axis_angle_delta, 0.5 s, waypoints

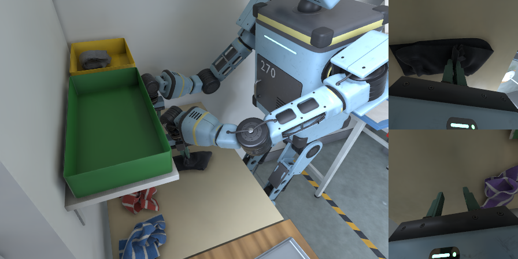R 521 -273 850, 0 -8 -100, 100 -1 0, 46. L 443 -24 824, -22 7 -97, -92 30 23, 5. Base. Camera 669 622 1553, -29 -71 -65, -93 36 1

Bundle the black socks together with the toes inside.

right position: 0.0 0.1 0.0
left position: 0.3 -0.2 -1.1; rotation: 0.12 0.31 0.94 2.2; gripper: 0.2
base: 0.0 0.0 0.0
